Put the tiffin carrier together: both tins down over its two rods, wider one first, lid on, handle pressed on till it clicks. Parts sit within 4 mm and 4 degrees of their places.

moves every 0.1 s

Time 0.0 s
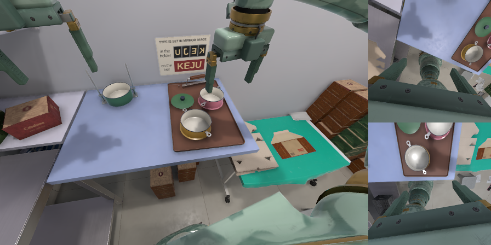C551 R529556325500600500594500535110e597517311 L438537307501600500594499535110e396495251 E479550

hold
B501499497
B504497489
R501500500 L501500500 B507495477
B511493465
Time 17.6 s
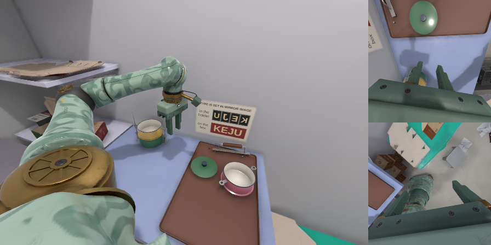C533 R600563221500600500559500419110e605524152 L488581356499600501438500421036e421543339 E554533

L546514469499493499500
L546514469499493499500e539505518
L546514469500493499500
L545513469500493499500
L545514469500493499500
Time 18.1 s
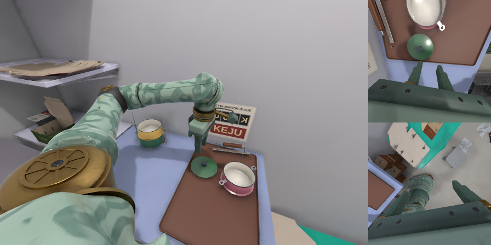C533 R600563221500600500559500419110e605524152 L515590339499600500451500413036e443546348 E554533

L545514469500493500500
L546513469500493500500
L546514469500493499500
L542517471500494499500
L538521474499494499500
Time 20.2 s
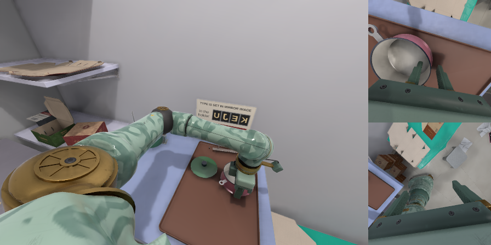C533 R600563221500600500559500419110e605524152 L545620319499600500465500406036e480563346 E554533

hold
hold
hold
L499499500
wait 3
L500499500500500500464
hold
hold
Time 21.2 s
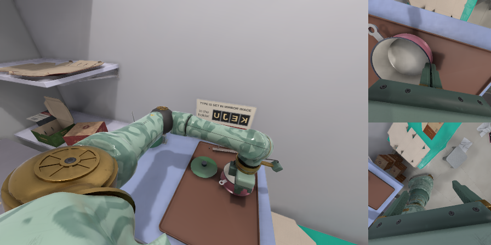C533 R600563221500600500559500419110e605524152 L545620319499600500465500406002e479563346 E554533

hold
L499495500
L499486500
L500473500
L500461500
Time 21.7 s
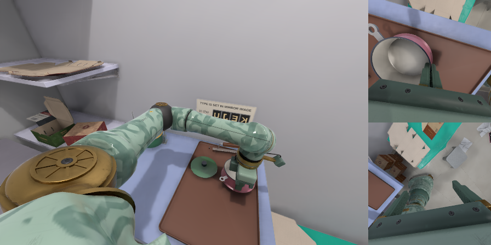C534 R600563221500600500559500419110e605524151 L545612319499600500466499406003e479560347 E554533

L500460499
L500468500
L500480500
hold
L500497500
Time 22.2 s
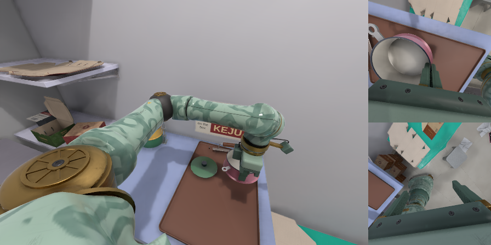C533 R600563221500600500559500419110e605524152 L545601319499600500466499406003e480551348 E554533

hold
hold
L493495504501502499500
L484491510501503499500
L473487518501504499500e469498506
L464484524501506500500
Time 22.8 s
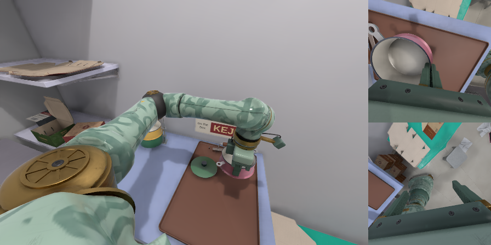C533 R600563221500600500559500419110e605524152 L540599322500600500463500407003e472551350 E554533

L459482527501508500500
L457479528501508500500
L456479529501508501500
L457480529501508501500
L457480530501508500500
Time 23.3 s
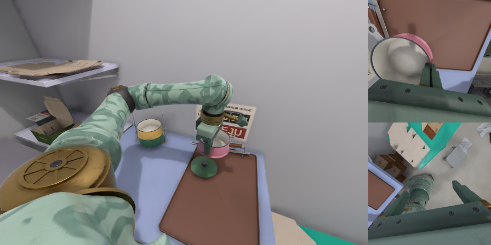C533 R600563221500600500559500419110e605524151 L516588338500600500448500414003e447546349 E554533

L456480529501508500500
L456480529501508500500
L456480529501508500500
L456480529501508500500
L456480529501508500500
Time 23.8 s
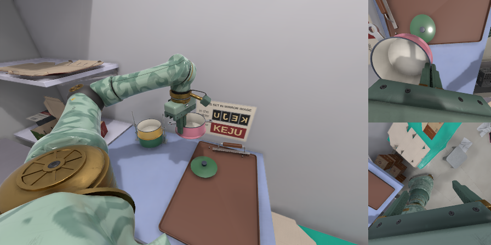C533 R600563221500600500559500419110e605524151 L493578353501600500436501423003e425543341 E554533

L456480530501508500500
L456482530501507500500
L456485530501507500500
L455488530501507500500
L454492530501506500500
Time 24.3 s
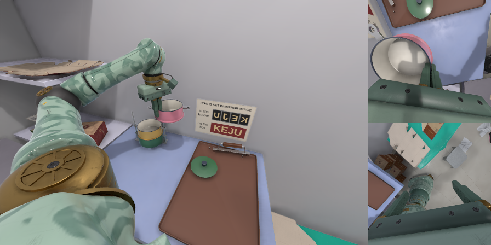C533 R600563221500600500559500419110e605524151 L469570369501600501426501433003e412542333 E554533

L454496530501505500500e486496488
L454498531501505500500e489494490
L454500531502505500500e491496491
L460507527502504500500
L469515521501503500500
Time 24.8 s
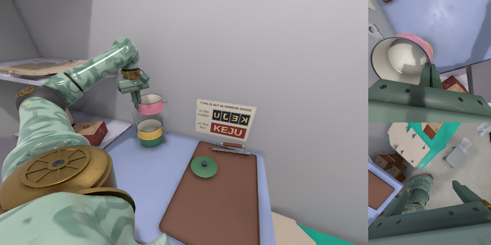C533 R600563221500600500559500419110e605524151 L445571384501600501420501440003e407540328 E554533

L482522512501502500500
L493527504
L500525500
L501519499
L500510499
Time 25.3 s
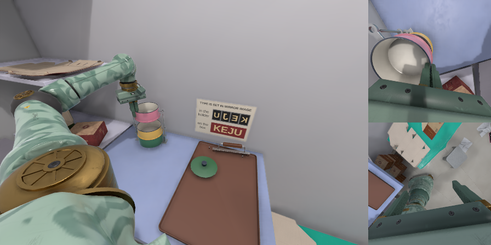C534 R600563221500600500559500419110e605524151 L441584387500600501419501442003e405542326 E554533

hold
hold
hold
hold
L500501500
L501505500500500500500
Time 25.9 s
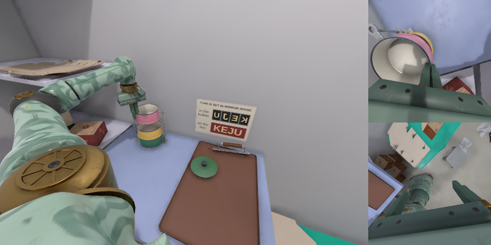C533 R600563221500600500559500419110e605524151 L441586388500600501419501442003e405542326 E554533

L501507500
L500508500500500499500e500505501
L500509499
L500511499
L499512499
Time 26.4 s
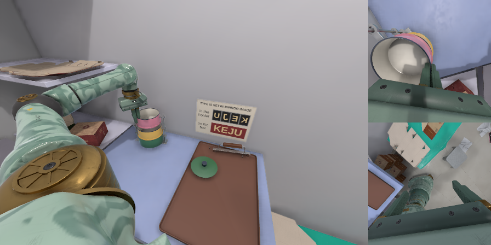C533 R600563221500600500559500419110e605524152 L441592388501600501419501442003e405544326 E554533

L500512499
L500510499
L500508499
L500504500
hold
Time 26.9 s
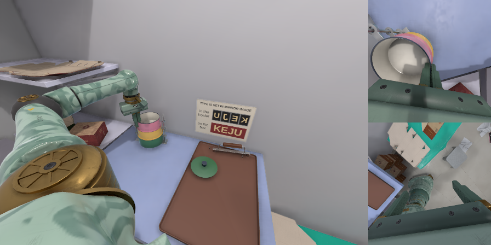C533 R600563221500600500559500419110e605524152 L441597388501600501419501442003e404545326 E554533

hold
hold
L500500500500500500540
L500499500500500500540
L500499500500500500526
hold
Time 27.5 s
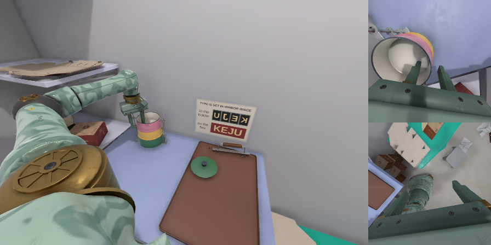C533 R600563221500600500559500419110e605524152 L441597388500600500419501442043e405545326 E554533

L500495499
L500487499
L499475500
L499463500
L507459496500498500500
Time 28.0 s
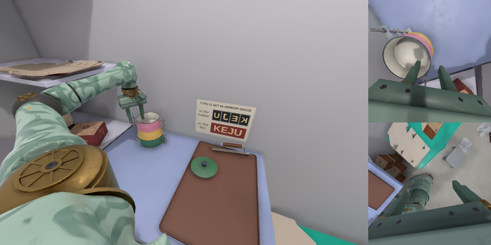C533 R600563221500600500559500419110e605524152 L441589388500600501419501442046e405543326 E554533

L519462490500495500500
L531473484500491500500
L541488479499488500500
L546498476499487501500e513501512
L548502475499486500500
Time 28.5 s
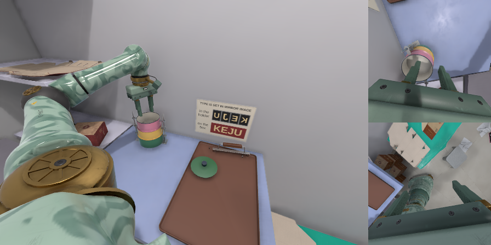C533 R600563221500600500559500419110e605524152 L456575381500600501428501430046e410541331 E554533

L548505476499486500500
L547509476499487500500
L546514476500487500500
L545518477500487499500
L544520477499487499500
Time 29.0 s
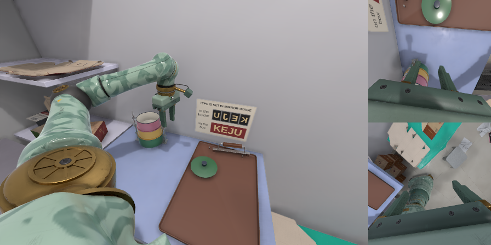C533 R600563221500600500559500419110e605524152 L481580368499600501448500415046e420543339 E554533

L543521477499487499500
L543521478500488500500
L543521478500488500500
L542523478500488499500e533509512
L540525479500488499500
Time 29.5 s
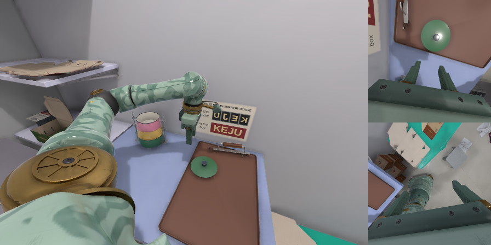C533 R600563221500600500559500419110e605524152 L507593355499600500471500404046e437549347 E554533

L535528482500490499500
L527533486500492500500
L517531491500495499500
L508525496500498499500
L502515499
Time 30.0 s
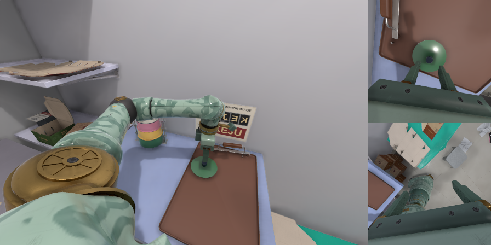C533 R600563221500600500559500419110e605524152 L520609349499600500483500401046e448556349 E554533

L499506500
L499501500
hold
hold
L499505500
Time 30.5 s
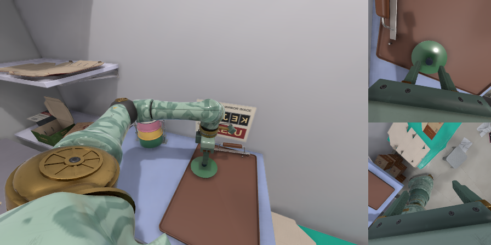C533 R600563221500600500559500419110e605524152 L520611349500600500483500401046e448557349 E554533

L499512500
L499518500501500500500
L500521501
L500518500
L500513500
